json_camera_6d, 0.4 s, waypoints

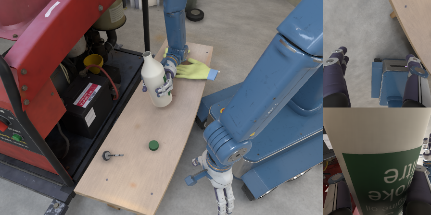R -36 -64 911, -45 74 -50, 86 21 -46, 42, tips 0 -30 143, 12 29 144, -12 29 144. L 129 210 654, 1 63 78, -42 -70 57, 126, tips 0 75 145, 12 -74 147, -12 -74 147. Camera 1134, -1 -63 -78
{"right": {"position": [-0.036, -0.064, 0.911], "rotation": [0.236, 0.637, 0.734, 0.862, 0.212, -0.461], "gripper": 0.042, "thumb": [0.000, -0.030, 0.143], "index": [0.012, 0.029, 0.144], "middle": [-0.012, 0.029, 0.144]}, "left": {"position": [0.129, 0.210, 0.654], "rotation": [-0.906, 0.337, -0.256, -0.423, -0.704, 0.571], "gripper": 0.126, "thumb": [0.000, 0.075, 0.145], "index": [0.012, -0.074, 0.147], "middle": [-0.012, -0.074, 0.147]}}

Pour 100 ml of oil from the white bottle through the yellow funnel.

{"right": {"position": [-0.085, -0.110, 0.949], "rotation": [0.421, 0.653, 0.630, 0.732, 0.166, -0.661], "gripper": 0.026, "thumb": [0.000, -0.006, 0.135], "index": [0.012, 0.013, 0.142], "middle": [-0.012, 0.014, 0.142]}, "left": {"position": [0.129, 0.210, 0.654], "rotation": [-0.906, 0.336, -0.258, -0.423, -0.704, 0.571], "gripper": 0.126, "thumb": [0.000, 0.075, 0.145], "index": [0.012, -0.074, 0.147], "middle": [-0.012, -0.074, 0.147]}}
